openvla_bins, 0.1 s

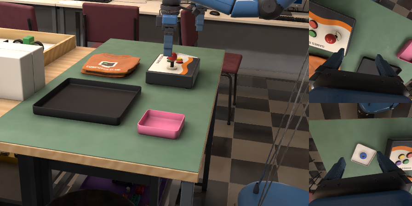R 199 -344 1785, -5 92 39, -5 38 -92, 94. L 48 -190 1398, -5 92 39, -5 38 -92, 94. Base. Camera 528, 5 -92 -39

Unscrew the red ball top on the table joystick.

128 128 128 128 128 128 255 128 128 128 128 128 128 255 140 132 128
